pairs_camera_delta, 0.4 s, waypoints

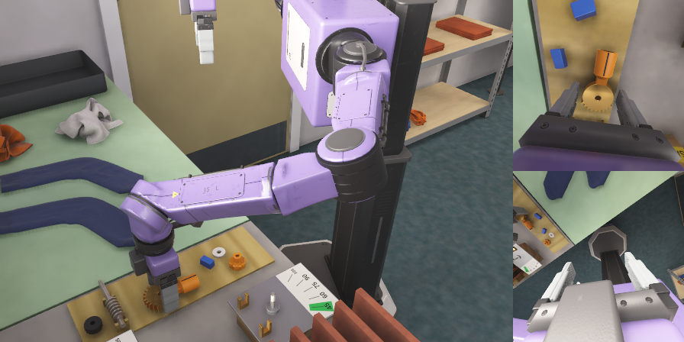R -111 -263 1028, 0 81 58, -18 -57 80, 94. L -178 229 914, -1 82 58, 51 50 -70, 68. Base. Camera 749, 0 -81 -58

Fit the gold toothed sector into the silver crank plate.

R: position x=+0 y=+0 z=+0 | L: position x=+0 y=+4 z=+4 rotation rx=+0.0 ry=+0.0 rz=+0.1 grip=-40 | base forward=+0 left=+0 turn_left=+0.0
